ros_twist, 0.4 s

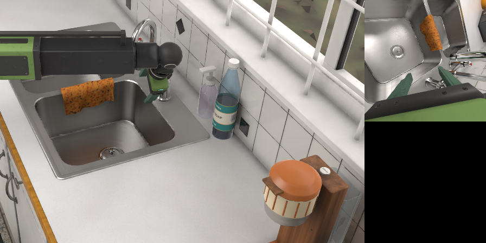R 765 -93 277, 3 59 -81, 14 80 59, 80. Camera 105 -1394 1283, 42 67 -61, 88 -47 9

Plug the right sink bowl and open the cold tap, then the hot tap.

twist: {linear: {x: 0.047, y: 0.056, z: 0.015}, angular: {x: 0.10, y: 0.04, z: -0.02}}
gripper: {position: 0.080}
